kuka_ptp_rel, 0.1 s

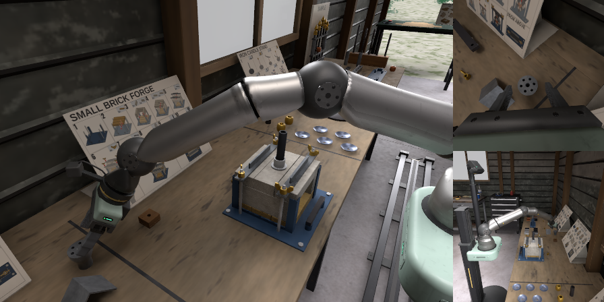R joints -26 66 10 52 9 27 -28, 733 457 83, 41 46 -79, 75 -66 0, 69. Torso joints 518. Base. Camera 252 665 556, 44 -73 -52, -86 -52 0

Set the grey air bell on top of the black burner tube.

PTP_REL {A1 -0.38, A2 2.01, A3 -0.16, A4 -2.49, A5 -0.11, A6 0.46, A7 0.16}
